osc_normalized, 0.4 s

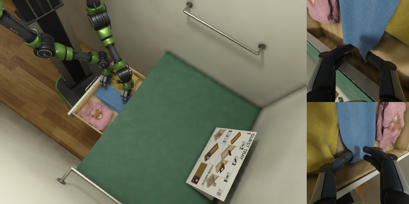R 333 65 754, 33 -47 -82, 22 -81 55, 25, tips 0 -22 146, 12 20 146, -12 20 146. L 512 100 754, 38 -47 -80, -21 79 -57, 24, tips 0 21 146, 12 -20 146, -12 -20 146. Base. Camera 943 -206 2170, -19 29 -94, 68 73 9

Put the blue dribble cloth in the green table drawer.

[-0.019, 0.076, 0.069, 0.047, -0.022, 0.015, 0.61, 0.000, 0.000, 0.000, 0.000, 0.000, 0.000, 0.000, 0.000, 0.000, -0.035, 0.091, 0.067, 0.000, 0.000, 0.000, 0.62, 0.000, 0.000, 0.000, 0.000, 0.000, 0.000, 0.000, 0.000, 0.000, 0.000, 0.000, 0.000]
